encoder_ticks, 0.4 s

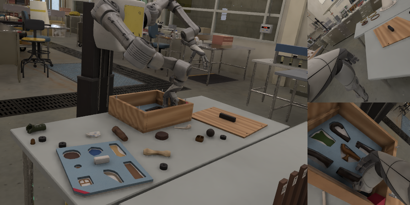R joints 59 41 -85 119 74 -74 -68, 456 -96 51, 35 -15 -92, -85 37 -38, 38, tips 14 23 134, 26 78 136, 6 78 136, -11 44 70. L joints 70 120 -104 126 -119 20 -138, 378 484 214, 0 0 -100, -100 0 0, 104, tips 9 10 133, 25 -112 135, 6 -113 135, -11 -113 131. Torso joints 795. Base. Camera 951 -1424 529, -40 87 -30, 89 44 10
2715,2518,1085,3404,2890,1211,1276,38,14,23,134,26,78,136,6,78,136,-11,44,70,2841,3412,865,3481,693,2281,483,104,9,10,133,25,-112,135,6,-113,135,-11,-113,131,795,0,0,2048

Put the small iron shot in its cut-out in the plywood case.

2761,2550,1133,3452,2981,1182,1284,37,14,23,134,26,78,136,6,78,135,-11,44,71,2841,3412,865,3481,693,2281,483,104,9,10,133,25,-112,135,6,-113,135,-11,-113,131,795,0,0,2048
